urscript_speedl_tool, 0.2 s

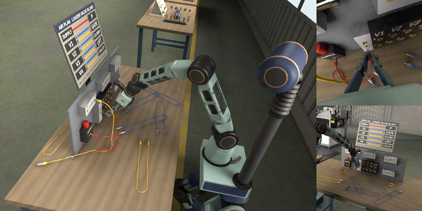R -178 842 1055, -56 83 10, 17 0 99, 12. Base. Camera 955, 6 59 81, 99 -11 0

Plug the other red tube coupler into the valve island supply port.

speedl(in_tool([0.027, 0.003, 0.021, -0.03, 0.01, 0.01]), a=5)
rq_move(255)
set_base([0.000, 0.000, 0.00])
